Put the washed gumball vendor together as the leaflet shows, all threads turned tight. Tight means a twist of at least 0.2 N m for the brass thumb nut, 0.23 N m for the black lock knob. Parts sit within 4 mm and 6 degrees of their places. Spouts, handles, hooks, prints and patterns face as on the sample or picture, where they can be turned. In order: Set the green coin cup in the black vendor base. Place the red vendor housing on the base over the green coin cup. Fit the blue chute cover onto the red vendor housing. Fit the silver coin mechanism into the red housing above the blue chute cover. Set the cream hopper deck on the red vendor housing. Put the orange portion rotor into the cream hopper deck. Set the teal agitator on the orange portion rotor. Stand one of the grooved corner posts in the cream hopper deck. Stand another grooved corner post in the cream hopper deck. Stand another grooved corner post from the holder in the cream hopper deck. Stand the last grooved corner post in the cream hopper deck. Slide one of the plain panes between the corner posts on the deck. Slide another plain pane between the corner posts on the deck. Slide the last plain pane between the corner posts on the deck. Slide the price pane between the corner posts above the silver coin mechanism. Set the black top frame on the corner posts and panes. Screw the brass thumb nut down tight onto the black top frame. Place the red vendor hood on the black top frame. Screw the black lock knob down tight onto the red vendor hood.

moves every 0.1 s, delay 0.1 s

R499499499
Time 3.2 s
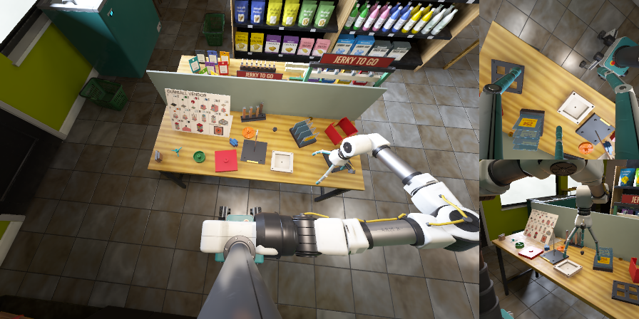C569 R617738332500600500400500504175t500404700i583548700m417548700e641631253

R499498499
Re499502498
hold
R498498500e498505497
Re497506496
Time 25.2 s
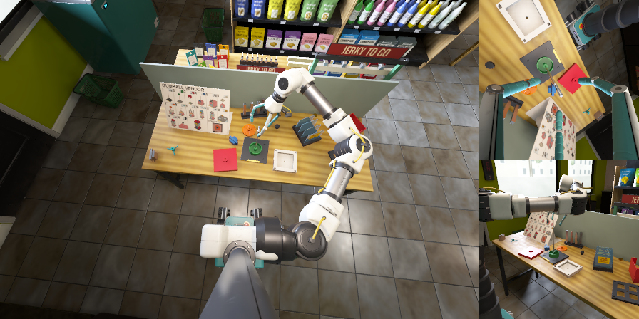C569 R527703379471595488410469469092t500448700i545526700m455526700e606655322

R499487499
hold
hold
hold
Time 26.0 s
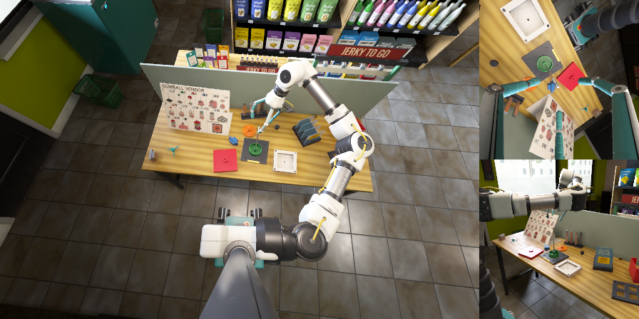C569 R528696380471595488410469469092t500448700i545526700m455526700e606652323

B544485501
R502500500 B543485501
B534489501
B519494500
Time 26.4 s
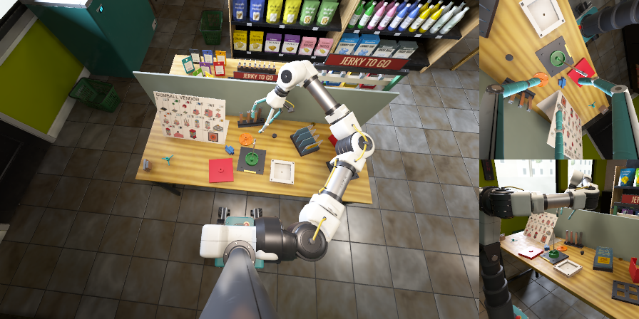C569 R528697379471595488410468469092t500448700i545526700m455526700e606652322

hold
hold
hold
hold
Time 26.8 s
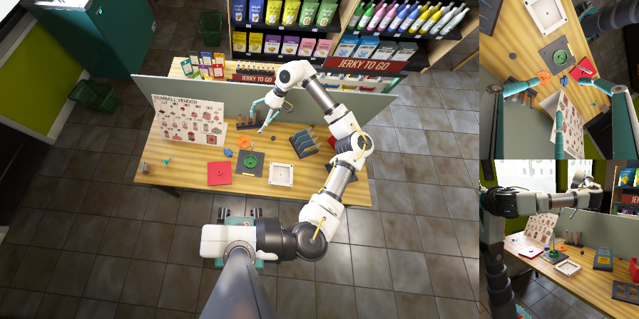C569 R526697379471595488410469469092t500448700i545526700m455526700e604652324

hold
hold
hold
hold
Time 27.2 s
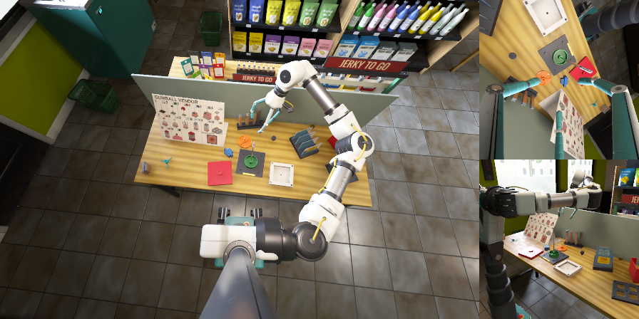C569 R528697379471595488410469469092t500448700i545526700m455526700e605652323

hold
R500499499501499500500
R508502499502494499500t500506500i495497500m505497500
R518506499505487499500t500512500i490494500m510494500
R533511499508477498500t500512500i490494500m510494500
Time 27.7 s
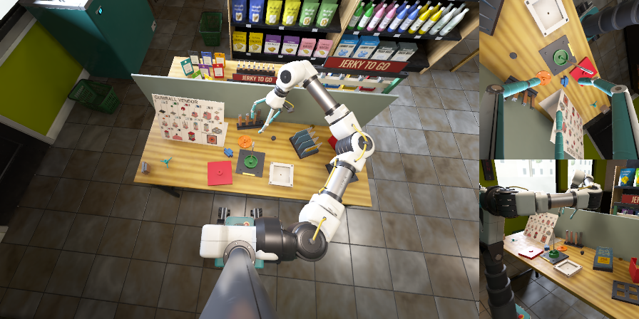C569 R529697379471595488411469466089t500449700i544526700m456526700e605652323

R545515499511469497500t500512500i490494500m510494500
R552517500512463496500t500512500i489494500m511494500
R555519500512461495500t500512500i489494500m511494500
R556520500511459495500t500501500i495497500m505497500
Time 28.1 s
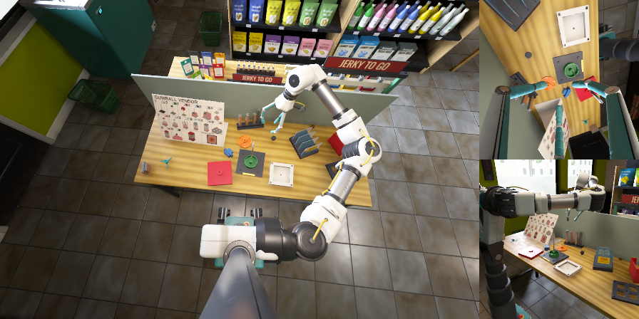C569 R544703379478597491427477435057t500466700i531518700m469518700e612653317

R556520500510459495500t500507498i492495498m508495498
R556519500509459494500t500503500i498498500m502498500
R556519500509459494500t500504499i495497499m505497499
R556519500508458493500t500510498i486492496m513492496
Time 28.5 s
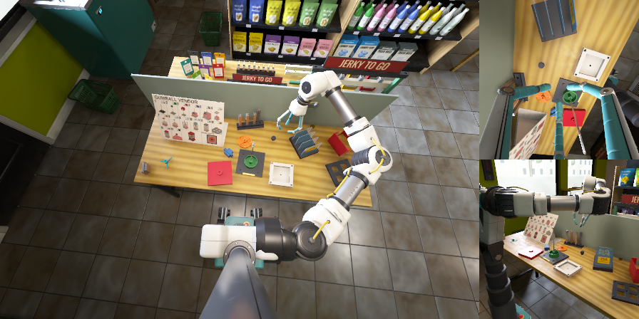C569 R562710380486599494462489408039t500473699i522513699m478513699e620655309

R556520499507458492500t500502500i498499500m502499500
R556520500505458492500t500508499i491495498m509495498
R556520500504458491500t500495502i508505503m493505503
R556519500503458491500
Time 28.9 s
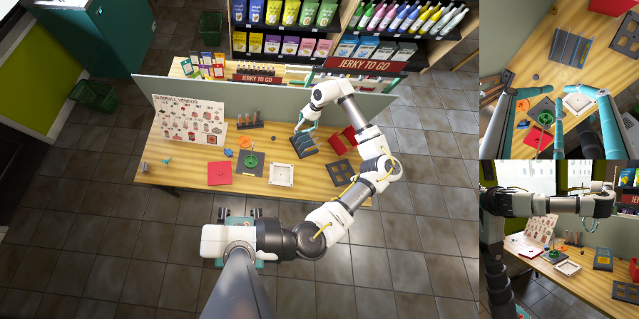C569 R586718380497600500519500402024t500480698i515509698m485508698e626656301

R556519500503458491500
R556519500502458491500i502501500
R556520500500458490500m499500500e511500481
R556520500499459489500
